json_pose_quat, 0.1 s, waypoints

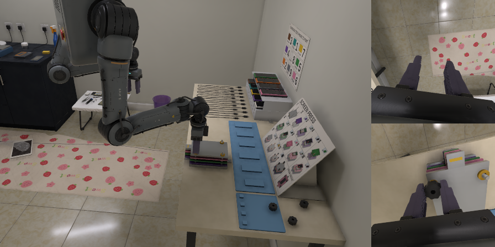R 352 -225 98, 0 0 -100, 57 82 0, 29. L 244 292 188, 1 -1 -100, -65 76 -2, 44. Base. Camera -183 -1075 828, 42 75 -52, 88 -47 3
{"right": {"position": [0.352, -0.225, 0.098], "rotation": [0.002, -0.296, -0.955, -0.001], "gripper": 0.029}, "left": {"position": [0.244, 0.292, 0.188], "rotation": [0.004, -0.347, 0.938, -0.008], "gripper": 0.044}, "base": [0.000, 0.000, 0.000]}

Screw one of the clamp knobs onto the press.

{"right": {"rotation": [0.000, -0.616, -0.788, 0.000], "gripper": 0.022}, "left": {"rotation": [0.005, -0.341, 0.940, -0.008]}}
